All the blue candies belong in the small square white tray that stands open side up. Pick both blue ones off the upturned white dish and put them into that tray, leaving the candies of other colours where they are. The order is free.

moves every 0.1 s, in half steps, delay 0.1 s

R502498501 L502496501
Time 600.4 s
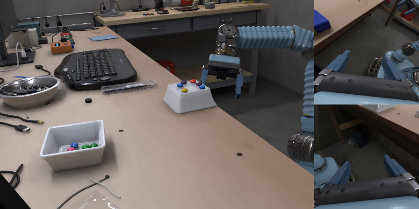C522 R541582454476554420403486520094e634562498 L581575319449559563573491568094e669562332

R502492501 L502492499
R500478500e500482500 L500478500e500482500
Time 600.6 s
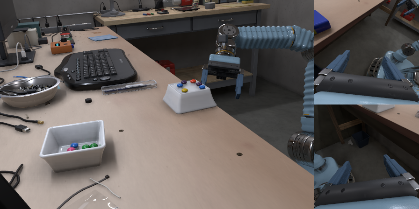C522 R541582454476554420403486520094e634562498 L581575319449559563573491568094e669562332

R500462500e500464500 L500462500e500464500
R501448502e500454500 L502448501e500454500
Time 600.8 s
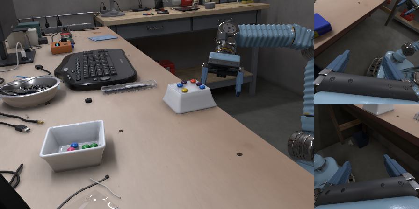C522 R540579454476554420403486520094e634561498 L581572319449559563573491568094e669561332

R502446501e499456498 L502446501e498456501
R502448499e499456498 L501448502e498456501
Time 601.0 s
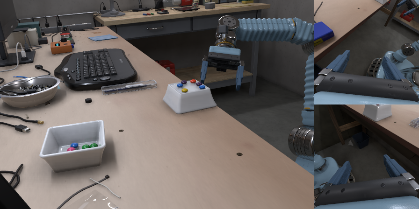C522 R541574454476554420403486520094e634556498 L581567319449559563573491568094e669556332

R502452499e500456500 L501452502e500456500
R501458502e501458502 L502458501e502456501
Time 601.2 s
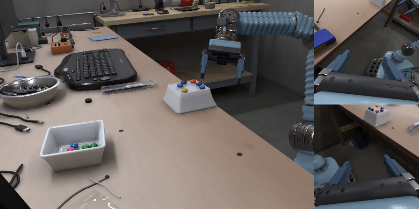C522 R541569454476555420403486520094e633552498 L581562319449559563573491568094e669551332

R501472502e502462501 L502472499e506462500
hold
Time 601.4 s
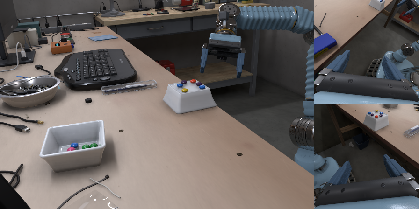C522 R541565454476554420403486520094e633547498 L581558319449559563573491568094e669546332

hold
hold
